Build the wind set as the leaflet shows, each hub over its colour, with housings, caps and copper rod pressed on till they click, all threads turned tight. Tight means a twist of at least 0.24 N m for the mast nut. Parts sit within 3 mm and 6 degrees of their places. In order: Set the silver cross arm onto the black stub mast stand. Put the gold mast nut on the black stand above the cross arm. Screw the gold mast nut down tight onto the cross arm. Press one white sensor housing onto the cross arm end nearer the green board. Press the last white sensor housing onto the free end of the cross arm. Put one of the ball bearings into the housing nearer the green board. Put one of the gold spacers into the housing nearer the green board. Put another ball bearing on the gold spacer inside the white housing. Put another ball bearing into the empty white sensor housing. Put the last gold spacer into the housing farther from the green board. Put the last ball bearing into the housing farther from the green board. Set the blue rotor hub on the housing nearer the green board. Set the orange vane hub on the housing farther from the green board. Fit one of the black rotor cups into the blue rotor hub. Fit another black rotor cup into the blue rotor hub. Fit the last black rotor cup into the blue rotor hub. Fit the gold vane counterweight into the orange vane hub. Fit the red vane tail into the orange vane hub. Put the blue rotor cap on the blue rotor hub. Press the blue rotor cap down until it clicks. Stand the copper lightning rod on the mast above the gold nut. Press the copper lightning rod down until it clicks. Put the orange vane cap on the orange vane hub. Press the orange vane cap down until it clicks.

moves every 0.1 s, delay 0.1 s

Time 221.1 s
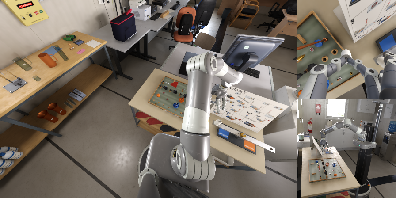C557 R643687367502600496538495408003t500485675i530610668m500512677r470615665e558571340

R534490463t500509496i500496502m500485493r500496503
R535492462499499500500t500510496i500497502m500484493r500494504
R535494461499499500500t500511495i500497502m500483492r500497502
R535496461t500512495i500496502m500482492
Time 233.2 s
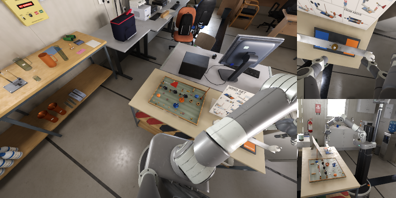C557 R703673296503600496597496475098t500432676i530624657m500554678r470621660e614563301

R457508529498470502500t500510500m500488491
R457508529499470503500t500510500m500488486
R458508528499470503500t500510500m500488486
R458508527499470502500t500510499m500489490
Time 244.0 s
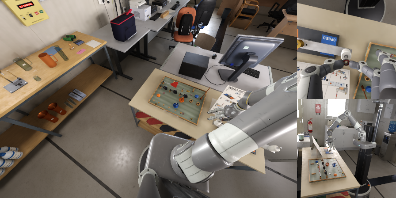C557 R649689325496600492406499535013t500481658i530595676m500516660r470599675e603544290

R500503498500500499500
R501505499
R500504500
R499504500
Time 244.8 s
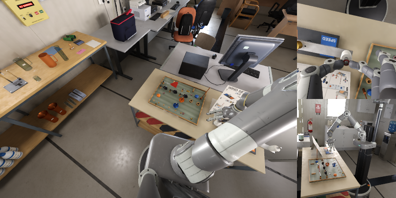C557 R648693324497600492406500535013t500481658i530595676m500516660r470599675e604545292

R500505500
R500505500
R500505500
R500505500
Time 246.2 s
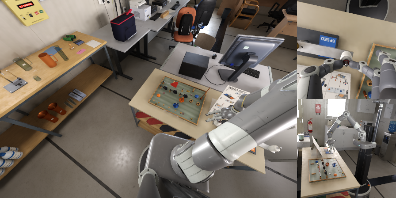C557 R649696324497600492406500535015t500479658i530595676m500518660r470599675e606548293

Ri500521487r500514491
Ri500519487r500512492
Rr500513490
Ri500509493r500511491
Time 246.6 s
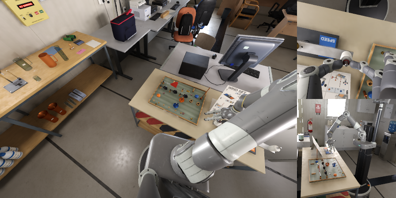C557 R649696324497600492406500535018t500478658i530615665m500519660r470613666e606548293

R500497500r500506495
R500491500i500503497r500505496
R496482502i500502498r500504496
R489472505i500503497
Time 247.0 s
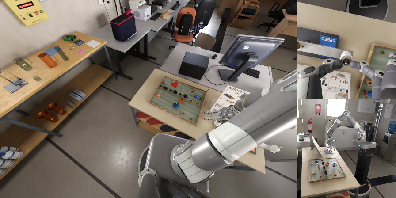C557 R649695324498600492406500535018t500478658i530622659m500519660r470622660e605547292

R477471510499501500500r500503497
R464478515r500503497
R456492520499501501500i500504496
R454505521
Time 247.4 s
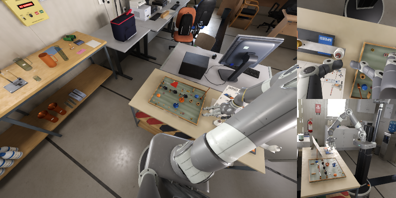C557 R639684329498600492407501536018t500478658i530622660m500519660r470621660e595539291

R454512521499501501500i500504496e484501519
R453514521499501501500r500503497e484503521
R452514521499501501500e485504520
R454514521499501501500e486505520
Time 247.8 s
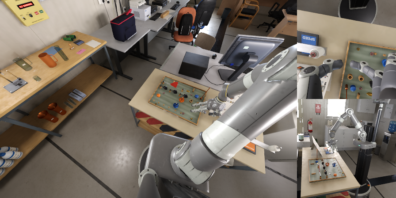C557 R618687338497599490407500538018t500478658i530622660m500519660r470620661e587538298

R454514521r500503497e486506520
R453514521500501501500e485507520
R453513521500501501500r500503497e484508521
R453513521500501501500r500503497e483509521
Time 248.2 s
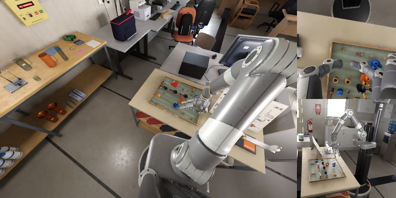C557 R597694347496599489408500539018t500478658i530622660m500519660r470618662e580541307

R453514521499501501500r500503497e482510522
R453514521e481511522
R453514520500501501500e480512521
R454513520500501502500e479513520
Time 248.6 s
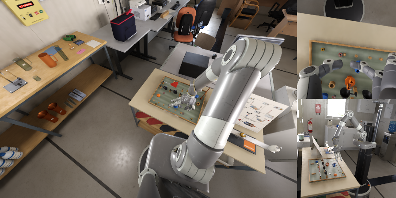C557 R576700356495599487408500540018t500478658i530622660m500519660r470616664e572545317

R454513521r500506495e478514520
R454514521500501501500e478515520
R453514521e477516519
R453513521500501501500r500505496
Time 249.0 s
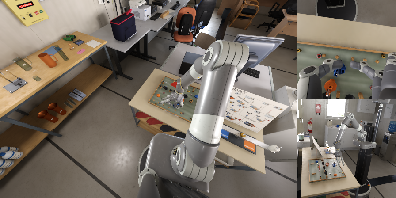C557 R556706366493599487409499542018t500478658i530622660m500519660r470617663e562551326

R453513521499501501500r500505496
R454513520r500505496
R456513519500501501500r500504496
R460512518
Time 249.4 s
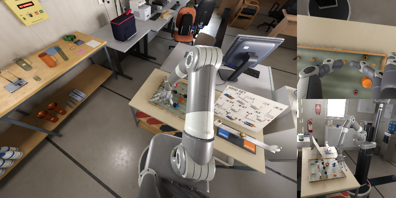C557 R535712375492599485410499543018t500478658i530622660m500519660r470622660e550560334

R469509514
R480506509
R490503504500500501500
R496500502
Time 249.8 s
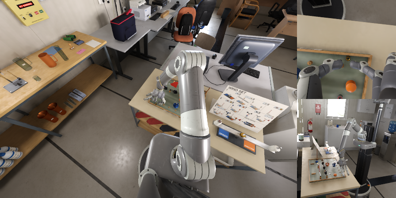C557 R521716381492599485410499544018t500478658i530622660m500519660r470624657e543566338

hold
hold
hold
hold
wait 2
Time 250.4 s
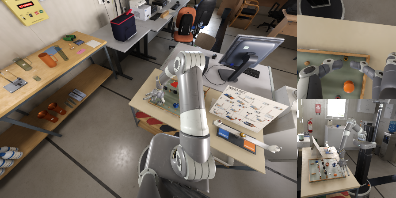C557 R520716381491598485410498544018t500478658i530622660m500519660r470624657e543567339

R501504499
R501508499
R501514500500501500500
R501517500
R500514500
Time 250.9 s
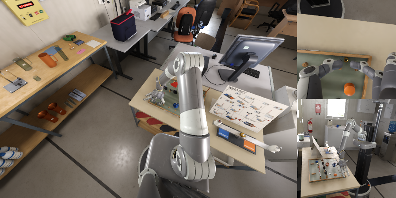C557 R520720381491598485410498544018t500478658i530622660m500519660r470624657e543569340

R500509500
R500504500
hold
hold
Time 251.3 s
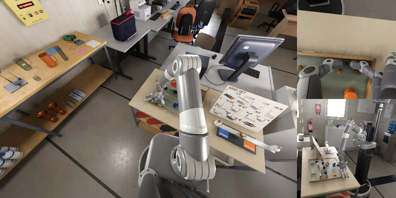C557 R520725381491598485410498544018t500478658i530622660m500519660r470624657e543573342

Rt500504500i500503497m500495500
Rt500505500
Rt500505500m500495500
Rt500504500m500494500
Rt500500499m500497498
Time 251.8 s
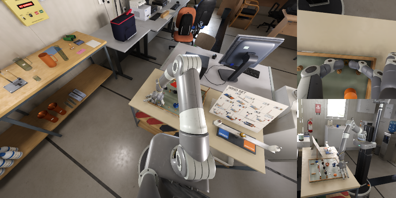C557 R520725381491598485410498544011t500482658i530621660m500516661r470624657e543573342

Rt500501498i500501499m500495497r500495504
Ri500497502m500495496r500493506
Rt500503498i500496504m500495497r500492506
Ri500496503m500496499r500492506
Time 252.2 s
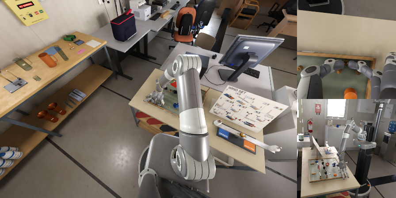C557 R520724381491598485410498544009t500482658i530618662m500514659r470621660e543572342

Ri500498501r500492506
Ri500497502r500493505
R500499500i500495503r500493505
R500494500i500494504r500492505
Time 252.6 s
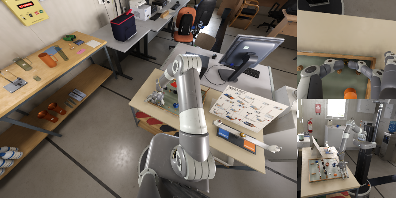C557 R520724381491598485410498544008t500482658i530613666m500513659r470612667e543572342

R501487500t500504498i500494504m500495498r500492505
R505474498i500493504r500492504
R511464495i500493504r500493504
R525466489i500494503r500494503
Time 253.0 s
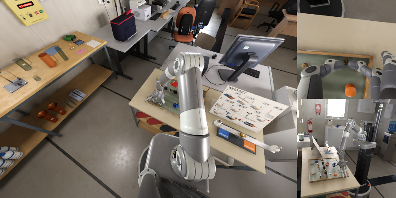C557 R521718381491598485410498545008t500482657i530606671m500513660r470603672e544567339

R539474483500501500500i500494503r500495502
R547482481i500495503
R549485480499501501500i500495502r500498501e526482483
R549487479499501501500
